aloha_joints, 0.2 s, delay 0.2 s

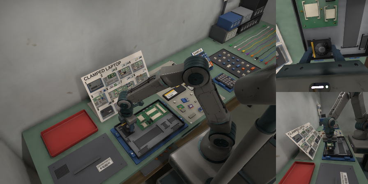R joints -33 25 12 108 -7 48 136, 410 321 67, 0 0 -100, -100 -5 0, 57. Torso joints 440. Base. Camera -131 597 986, 58 -37 -73, -56 -83 -2
[-0.575, 0.430, 0.213, 1.889, -0.126, 0.833, 2.372, 0.52, 0.440, 0.000, 0.000, 0.000]

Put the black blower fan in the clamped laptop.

[-0.599, 0.473, 0.205, 1.884, -0.135, 0.790, 2.396, 0.42, 0.440, 0.000, 0.000, 0.000]
